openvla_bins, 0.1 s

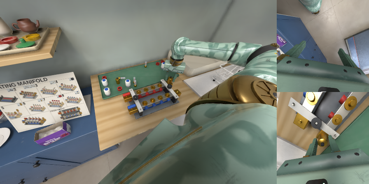R 208 -84 615, 1 66 76, -95 -22 21, 37. L -446 394 45, -1 64 76, -31 73 -61, 110. Base. Head -42 50. Camera 1411, 0 -64 -77

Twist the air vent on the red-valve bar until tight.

128 128 128 127 99 96 85 128 128 128 128 128 128 255 128 128 128 128 128
